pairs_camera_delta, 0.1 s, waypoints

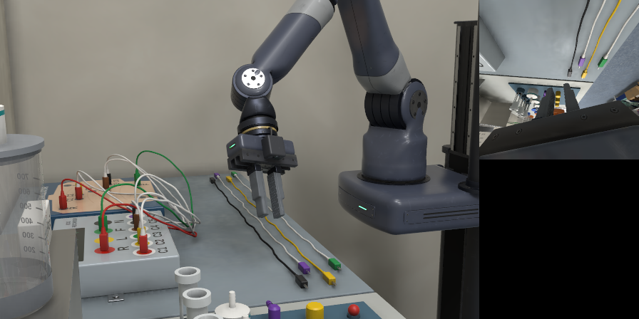R 50 81 957, 13 92 -37, 84 9 54, 21. Base. Camera 1237, -2 -98 -20

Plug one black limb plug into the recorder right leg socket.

position x=+30 y=+40 z=+7 rotation rx=-10.2 ry=+13.4 rz=-11.4 | base forward=+0 left=+0 turn_left=+0.0
